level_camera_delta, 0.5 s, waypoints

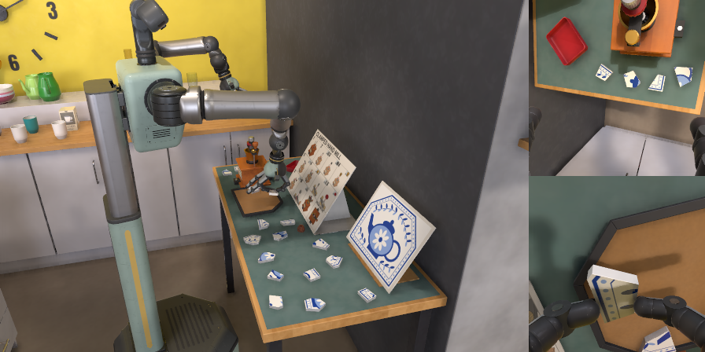R 11 830 1556, -12 99 7, -98 -11 -13, 26, tips 0 -23 129, 23 104 128, 0 21 131, -23 103 128. L -139 579 1942, 34 94 -8, -92 32 -23, 126, tips 0 76 145, 23 -103 129, 0 -74 147, -23 -103 129. Base. Camera 903, -1 44 90, 100 3 0

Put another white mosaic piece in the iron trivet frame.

R471517606521421503485t500507497i500500500m500489495r500500500 L500500500t500500500i500500500r500500500 B500500500
